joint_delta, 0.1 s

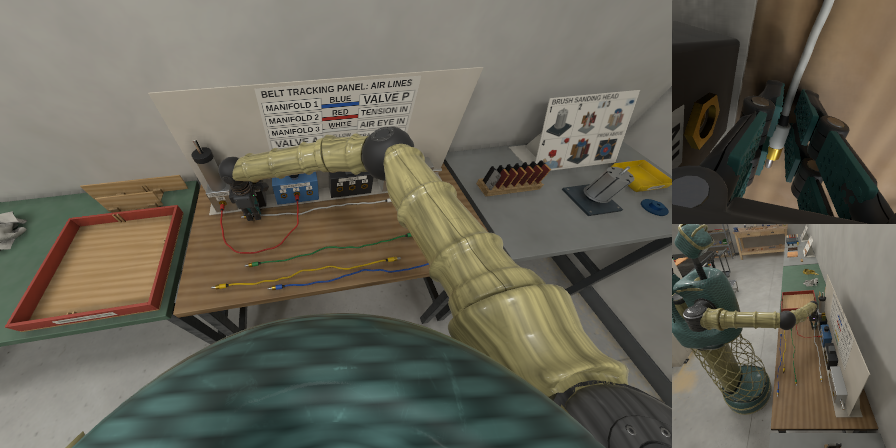R joints 84 -5 69 69 -92 -68 -20, 756 283 19, 8 1 -100, -99 -9 -8, 13. Torso joints 773. Base. Head -3 53. Camera 124 -4 774, 60 -3 -80, -5 -100 0

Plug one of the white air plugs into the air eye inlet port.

R510504499519502496543487 B500500500
